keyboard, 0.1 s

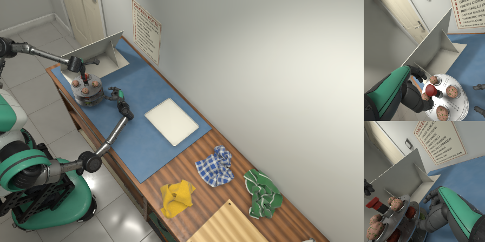R -293 1248 917, -91 24 35, 36 0 93, 30, tips 15 15 125, 15 78 126, 6 44 74, -10 40 66, -21 39 60. L -413 1108 933, -1 100 4, 33 4 -94, 56, tips 15 -12 124, 24 -82 126, 6 -83 125, -10 -40 66, -21 -39 60. Base. Camera 1354, 11 85 51, 99 -13 0

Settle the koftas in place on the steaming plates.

R> a3 w1
